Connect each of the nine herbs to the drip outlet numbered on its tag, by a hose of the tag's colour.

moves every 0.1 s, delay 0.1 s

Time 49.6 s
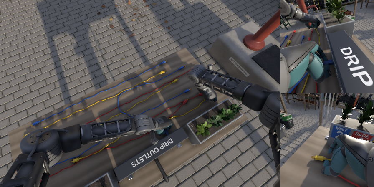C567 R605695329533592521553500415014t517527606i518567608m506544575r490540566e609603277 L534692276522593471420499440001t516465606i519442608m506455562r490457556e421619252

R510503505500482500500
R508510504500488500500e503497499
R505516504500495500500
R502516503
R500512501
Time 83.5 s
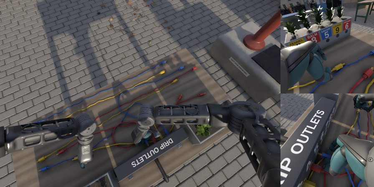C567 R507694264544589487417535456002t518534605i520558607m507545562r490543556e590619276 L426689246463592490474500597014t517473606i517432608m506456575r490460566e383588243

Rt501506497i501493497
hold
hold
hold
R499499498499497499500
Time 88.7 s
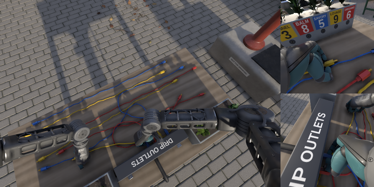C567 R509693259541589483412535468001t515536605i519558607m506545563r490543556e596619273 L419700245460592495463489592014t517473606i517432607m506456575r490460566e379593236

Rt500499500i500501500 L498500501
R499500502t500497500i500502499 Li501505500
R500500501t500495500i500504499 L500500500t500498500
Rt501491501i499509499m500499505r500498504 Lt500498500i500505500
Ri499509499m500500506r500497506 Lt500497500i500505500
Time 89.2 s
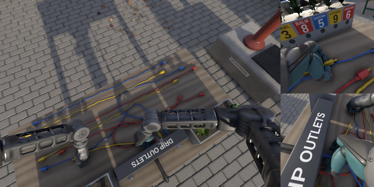C567 R509693259541590483411534469006t515532605i518561608m506545563r490543556e597619273 L418700245460592495463489592007t517470606i518439608m506456575r490460566e379593236

Rt502497501i499504500m500500506r500497507 Lt500496500i500505500
Rm500500505r500499505 Lt500497499i500503498
Rt501501500m500499505r500500504 Lt501489495i502510494m500500497r500499498
Lt502483491i504516490r500500497
Lt502481490i504517489m500500497r500500497
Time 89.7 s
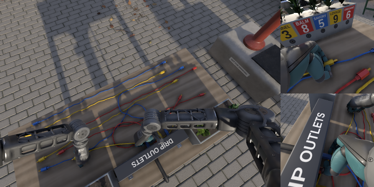C567 R509693259541590483411534469015t517526607i517568608m506544572r490540565e597619273 L418700245460592495463489592003t518467606i518442608m506456574r490460566e379593236

Li504517489m500500497r500500497
Lm500500497r500500497
Li504518489m500500497r500500497
Lm500500497r500500497
R499498500 L500498500
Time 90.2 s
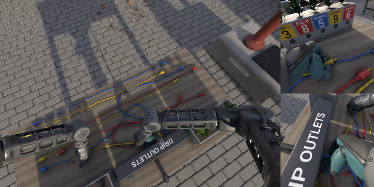C567 R509693259541590483411535469015t517526606i517568608m506544574r490540566e597619273 L418700245460592495463489592002t518466606i518442608m506456569r490460560e379593236

R496491502 L502487500500499500500m500500497r500499497
R493482505500499500500 L505477502500496500500
R494474511500497500500 L509472504499487500500t502481489m500500497
R502470518499492501500e500484513 L512474504499478500500m500499498r500499499e491488491
R521473528497484502500 L514476503499473499500
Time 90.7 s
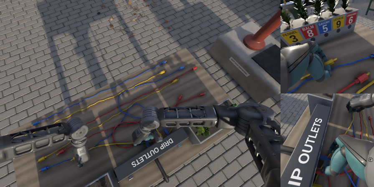C567 R507687261541590483412534467015t517526606i517568608m506544574r490540566e595617275 L421693245461592492456490589002t518466606i518443608m506456564r490459557e377590234

R538479535496478503500 L514479503499471499500
R548484538495475503500 L514483503499471499500
R549486538494474503500 L513488502499472498500
R548489538494473503500 L512493502499472498500
R548493539494473502500 L511497502499471499500e492496483
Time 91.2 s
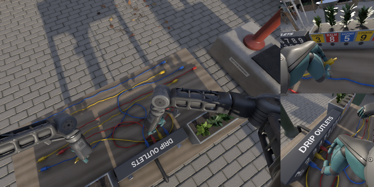C567 R525676278541591492428527436015t517526606i517568608m506544574r490540566e604606278 L428683246472592473419492558002t518466606i518443608m506455563r490458556e371586226

R548497539494473501500 L512500501499472499500
R548499539494473501500 L512500502500472498500
R548502538494473500500 L512501500500472498500
R548504538494473500500e499490506 L512502500500471498500
R548509539494473499500e495492507 L512504500500471498500
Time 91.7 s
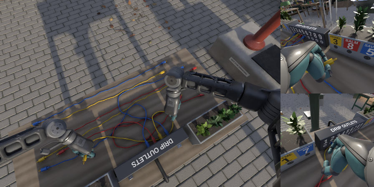C567 R549674298539592501465516408015t517526606i517568608m506544574r490540566e608600279 L435682247491592463401495512002t518466606i518443608m506455563r490458556e368585216

R548514540494474499500e492495507 L512505501501472499500
R547520538494474498500e489499507 L512506500501472499500
R546524537495474498500e487501508 L512507499501473499500
R545526537495474497500 L511512495501479499500
R541523535496476497500 L510514492501487499500
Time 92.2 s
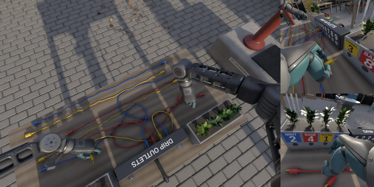C567 R574682318537592508510505401015t517526606i517568608m506544574r490540566e604598282 L442685247513593464407498463002t518466606i518443608m506455563r490458556e365585206

R526514522498484498500 L507510494501494499500
R509506508
R500502501
L499500500500500500500
R499501500500500500500
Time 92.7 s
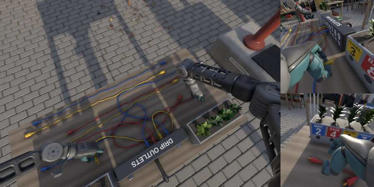C567 R585688328537592512532500405015t517526606i517568608m506544574r490540566e600599284 L445688245518593467412500452002t518466606i518443608m506455563r490458556e365586204

hold
hold
R500500500
L502502496501501500500
L506507489502503501500
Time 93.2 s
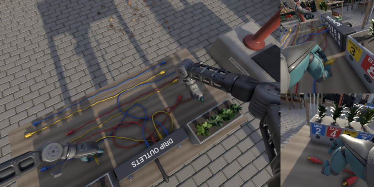C567 R585688327537592512532500405015t517526606i517568608m506544574r490540566e600600284 L444689245518593467413500452002t518466606i518443608m506455563r490458556e365586204

L509510483502504502500
L510511481503505502500
L509508483
L508504485501502500500
L506501488
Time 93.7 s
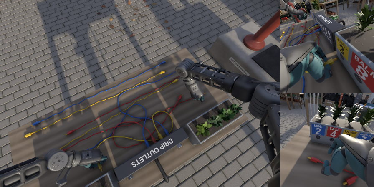C567 R585688327537592512532500405015t517526606i517568608m506544574r490540566e600600284 L449693237514594470410500457002t518466606i518443608m506455563r490458556e365588204

L505501490e500498503
L504500492e500498502
L504500493
L503500494499500500500
hold
